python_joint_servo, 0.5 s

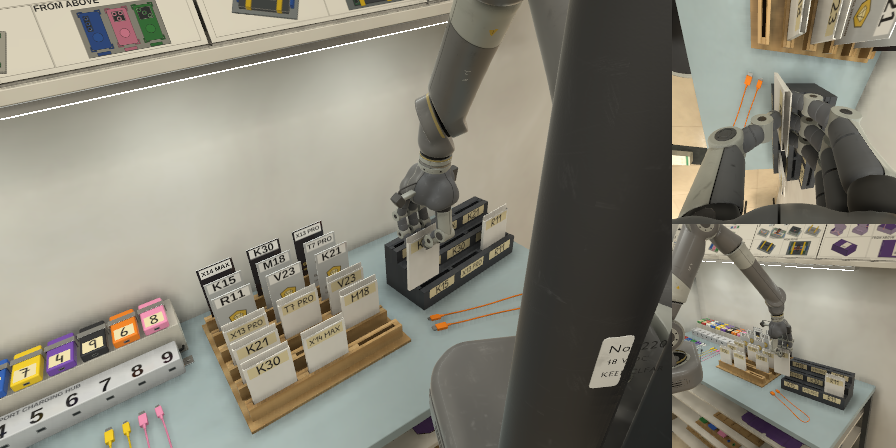R joints -16 22 -8 120 4 35 -43, 548 97 212, 13 8 -99, 84 52 16, 1, tips 0 -14 175, 30 10 178, 0 11 178, -30 11 178. Torso joints 822. Camera -204 263 735, 85 2 -53, -5 -99 -11
arm.servo_j([-0.284, 0.392, -0.140, 2.088, 0.072, 0.617, -0.745])
arm.gripper.move(0.001)
arm.move_thumb(0.000, -0.014, 0.175)
arm.move_index(0.030, 0.010, 0.178)
arm.move_middle(0.000, 0.011, 0.178)
arm.move_ring(-0.030, 0.011, 0.178)
torso.move(0.822)

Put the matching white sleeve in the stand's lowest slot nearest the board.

arm.servo_j([-0.193, 0.493, -0.147, 1.967, 0.109, 0.656, -0.899])
arm.gripper.move(0.000)
arm.move_thumb(0.000, 0.007, 0.164)
arm.move_index(0.030, 0.000, 0.174)
arm.move_middle(0.000, -0.001, 0.173)
arm.move_ring(-0.030, 0.000, 0.174)
